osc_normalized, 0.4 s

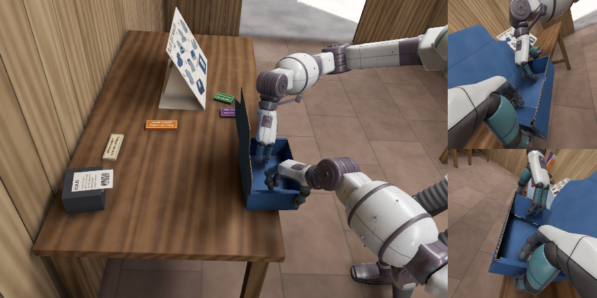R 678 -122 804, -3 -10 -99, 25 96 -11, 37, tips 20 26 153, 30 83 153, 6 84 154. L 639 90 840, 7 -7 -100, -66 74 -10, 69, tips 21 -13 153, 29 -102 154, 7 -104 155. Base. Camera 899 818 1673, -6 -74 -67, -100 2 7

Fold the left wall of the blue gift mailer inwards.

[0.000, 0.000, 0.000, 0.000, 0.000, 0.000, 0.63, 0.000, 0.000, 0.000, 0.000, 0.000, 0.000, 0.000, 0.000, 0.000, 0.024, 0.022, -0.045, 0.062, 0.051, -0.035, 0.02, -0.001, -0.046, 0.000, 0.000, 0.027, 0.000, -0.005, 0.003, -0.007, 0.000, 0.000, 0.000]
